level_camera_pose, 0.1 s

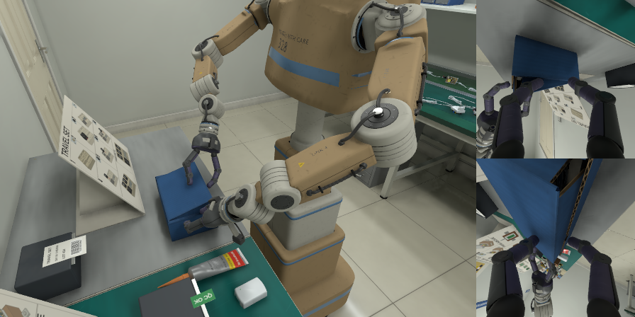R -119 541 673, -13 73 -67, 82 46 34, 47, tips 0 -36 147, 0 28 147. L -117 545 531, -61 63 48, -62 0 -79, 40, tips 0 29 146, 0 -28 147. Base. Camera 1480, -1 56 83, 100 1 0
R470635418487573433582546534047t500500500i500500500 L471636383439563548438500421040t500500500i500500500 B500500500

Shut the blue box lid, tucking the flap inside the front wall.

R472639419487573433581547535044t500504500 L471637383439564547439499421041i500500501
